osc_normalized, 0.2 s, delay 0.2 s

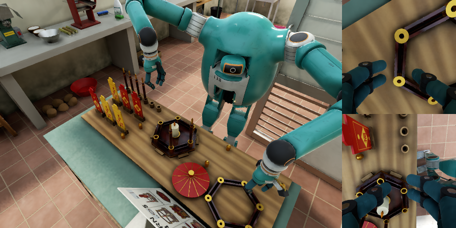R 364 -276 242, -7 3 -100, -98 17 8, 22, tips 0 -20 146, 12 19 147, -12 19 146. L 541 283 84, -1 0 -100, 77 -63 -1, 36, tips 0 27 145, 12 -26 147, -12 -26 147. Base. Camera 960 189 776, -60 -39 -70, -52 85 -2

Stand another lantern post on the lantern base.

[-0.110, -0.264, -0.023, -0.012, 0.000, 0.000, 0.65, 0.000, 0.000, 0.000, 0.000, 0.000, 0.000, 0.000, 0.000, 0.000, 0.000, 0.000, 0.000, 0.000, 0.000, 0.000, 0.43, 0.000, 0.000, 0.000, 0.000, 0.000, 0.000, 0.000, 0.000, 0.000, 0.000, 0.000, 0.000]
